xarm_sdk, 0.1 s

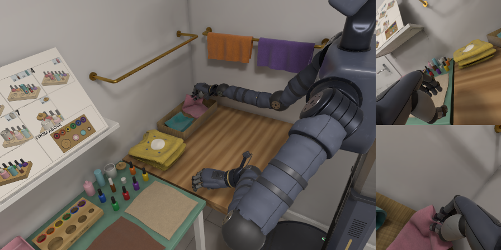R 758 -367 98, 57 -11 -81, 78 -24 58, 0, tips 20 36 125, 22 53 126, 3 45 124, -12 47 122, -27 49 109. L 426 207 78, 45 -7 -89, -88 -23 -42, 32, tips 15 -24 124, 21 -70 126, 4 -70 125, -13 -71 122, -28 -73 109. Base. Camera 95 819 858, 43 -70 -58, -88 -47 -8
right.set_servo_cartesian([757.8, -366.7, 97.6, 144.4, -2.8, 74.9])
right.set_gripper_position(0)
right.move_thumb(20.2, 36.4, 124.6)
right.move_index(22.0, 52.5, 126.3)
right.move_middle(3.0, 45.5, 124.2)
right.move_ring(-12.4, 46.8, 121.7)
right.move_little(-27.4, 48.9, 108.7)
left.set_servo_cartesian([426.0, 206.8, 78.3, -154.6, -9.4, -79.7])
left.set_gripper_position(281)
left.move_thumb(15.1, -23.6, 124.2)
left.move_index(21.3, -70.4, 125.7)
left.move_middle(4.0, -70.2, 125.4)
left.move_ring(-12.7, -70.8, 121.6)
left.move_little(-27.5, -73.0, 109.2)
base.move(0.0, 0.0, 0.0)

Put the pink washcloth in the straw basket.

right.set_servo_cartesian([756.7, -365.7, 99.1, 143.1, -3.0, 74.9])
right.move_thumb(21.7, 79.1, 99.7)
right.move_index(17.5, 23.8, 111.5)
right.move_middle(5.5, 36.5, 118.5)
right.move_ring(-12.4, 46.7, 121.7)
right.move_little(-27.7, 49.4, 109.1)
left.set_servo_cartesian([425.9, 206.9, 78.3, -154.6, -9.4, -79.7])
left.move_thumb(15.2, -22.8, 124.9)
left.move_index(21.3, -70.7, 125.8)
left.move_middle(4.1, -70.6, 125.8)
left.move_ring(-12.6, -70.4, 121.4)
left.move_little(-27.9, -72.9, 108.7)
